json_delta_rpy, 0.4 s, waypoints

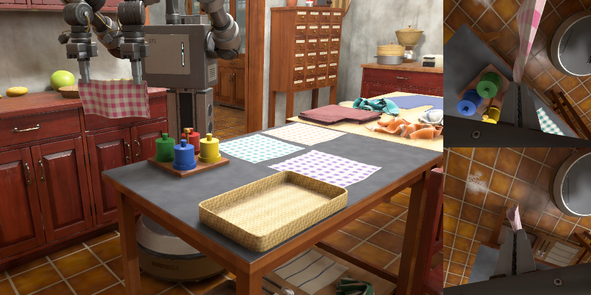R 572 -96 255, 0 1 -100, -100 -6 0, 2. L 561 94 256, 0 0 -100, -100 -5 0, 2. Base. Camera 1668 731 418, -91 -29 -30, -30 95 -1

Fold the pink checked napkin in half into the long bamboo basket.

{"right": {"position": {"x": 0.8, "y": 2.5, "z": -0.5}, "rotation": {"roll": -0.1, "pitch": 0.0, "yaw": 0.0}, "grip": 0.04}, "left": {"position": {"x": -0.3, "y": 2.5, "z": -0.2}, "rotation": {"roll": -0.1, "pitch": 0.0, "yaw": 0.0}, "grip": 0.03}, "base": {"forward": 0.0, "left": 0.0, "turn_left": -1.1}}
